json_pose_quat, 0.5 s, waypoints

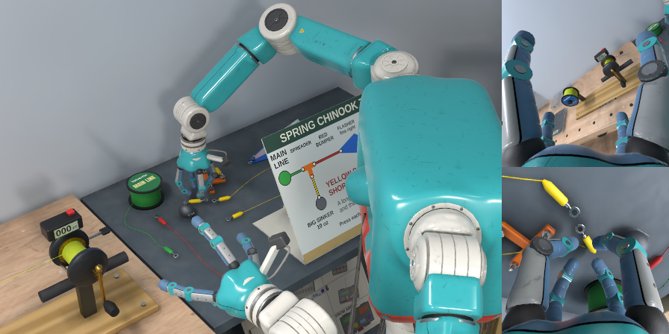R 489 -392 37, 1 2 -100, 93 38 1, 27, tips 0 -20 124, 20 0 123, 0 20 124, -20 0 123. L 394 322 431, 66 -75 -7, -74 -67 5, 126, tips 0 73 123, 73 0 123, 0 -73 123, -73 0 123. Base. Camera 278 1261 1258, 4 -82 -57, -100 -3 -3
{"right": {"position": [0.489, -0.392, 0.037], "rotation": [0.002, -0.557, -0.830, -0.009], "gripper": 0.027, "thumb": [0.000, -0.020, 0.124], "index": [0.020, 0.000, 0.123], "middle": [0.000, 0.020, 0.124], "ring": [-0.020, 0.000, 0.123]}, "left": {"position": [0.394, 0.322, 0.431], "rotation": [0.293, 0.674, -0.284, 0.615], "gripper": 0.126, "thumb": [0.000, 0.073, 0.123], "index": [0.073, 0.000, 0.123], "middle": [0.000, -0.073, 0.123], "ring": [-0.073, 0.000, 0.123]}, "base": [0.000, 0.000, 0.000]}

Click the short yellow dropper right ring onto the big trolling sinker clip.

{"right": {"position": [0.496, -0.378, 0.041], "rotation": [-0.031, -0.551, -0.821, 0.148]}}
